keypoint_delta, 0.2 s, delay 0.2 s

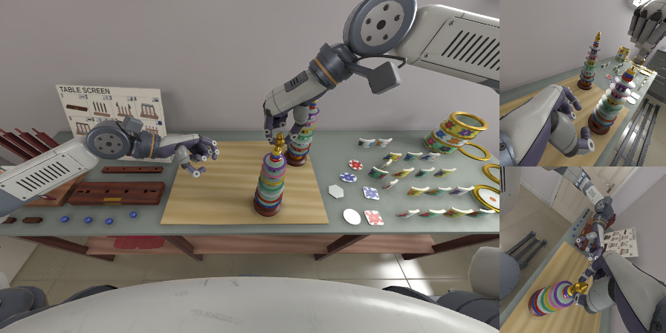R 66 256 278, 0 100 -1, -100 0 0, 10, tips 15 29 124, 15 62 126, 7 45 63, -10 43 56, -22 42 51. L -105 359 282, 66 67 -34, -47 1 -88, 20, tips 16 -22 106, 17 -71 108, 7 -43 74, -10 -40 66, -21 -39 59. Base. Head 0 52. Camera 600, 0 79 62, 100 0 0

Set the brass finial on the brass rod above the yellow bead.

R498508502490501501510501501t501513496i502486496m500500500r500499500l501499500 L500500500502500505498500497t500501500i500499500m500500499r500500500l500500500 B500500500
